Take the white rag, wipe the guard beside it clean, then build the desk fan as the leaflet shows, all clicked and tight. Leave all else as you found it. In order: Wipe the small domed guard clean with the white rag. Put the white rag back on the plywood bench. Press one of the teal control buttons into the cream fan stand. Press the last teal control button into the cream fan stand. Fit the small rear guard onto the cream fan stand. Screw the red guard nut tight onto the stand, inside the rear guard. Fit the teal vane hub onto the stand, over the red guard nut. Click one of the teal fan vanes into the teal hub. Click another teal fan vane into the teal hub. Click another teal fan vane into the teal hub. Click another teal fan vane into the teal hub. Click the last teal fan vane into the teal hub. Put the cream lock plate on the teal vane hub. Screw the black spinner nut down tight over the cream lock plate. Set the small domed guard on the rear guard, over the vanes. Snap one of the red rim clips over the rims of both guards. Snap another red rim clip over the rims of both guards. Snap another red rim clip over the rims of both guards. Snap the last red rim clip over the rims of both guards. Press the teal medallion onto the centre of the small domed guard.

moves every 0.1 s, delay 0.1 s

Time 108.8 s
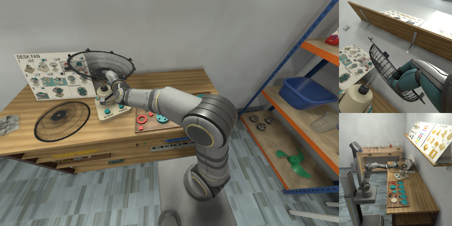C553 R428588368448568552475430567000t523536603i518543605m504537600e521549284 E491553

Rt502532479i498476486m500496498
Rt492520488i499482489m500503503
Rt484515492i499487492
Rt484507498i499491495m500501502
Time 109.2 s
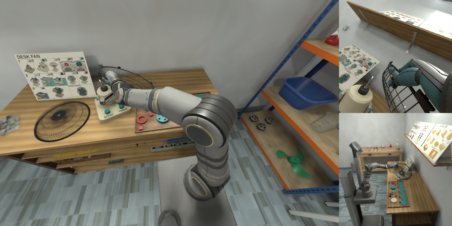C553 R428587368447567552476430567000t535556591i516530598m504534599e521549285 E491553

hold
Rt485509496i499490493m500498499
R501498500500500499500i499488492
R502495500
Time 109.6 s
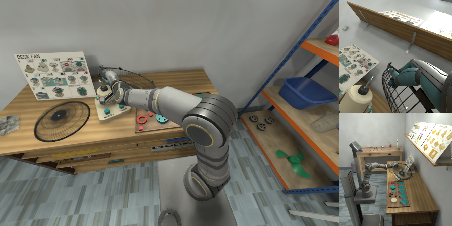C553 R428587368447568552476430567000t534555592i516530599m504533599e521549284 E491553

R503491500
R505485499
R506479499
R508474499
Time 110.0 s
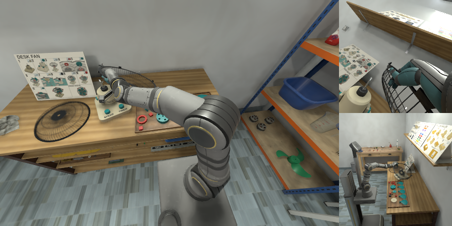C553 R429583368448568551476430567000t534555592i516531600m504533598e523548283 E491553

R508472499
R508472498
R507473498
R506478499
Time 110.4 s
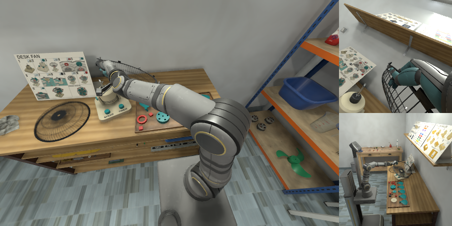C553 R431574367448568551476430567000t534555592i516531600m504533598e525547279 E491553

R506482500
R504489500
R503492500
hold
